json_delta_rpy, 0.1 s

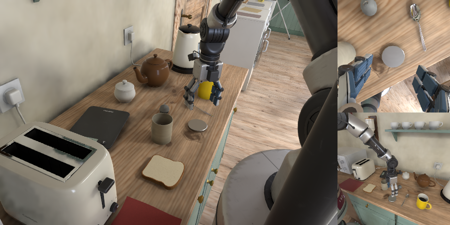R 546 -79 113, 0 0 -100, 0 -100 0, 92. Camera -114 351 587, 75 -34 -57, -37 -93 7

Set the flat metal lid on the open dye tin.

{"arm": {"position": {"x": 0.1, "y": 0.0, "z": -8.0}}}
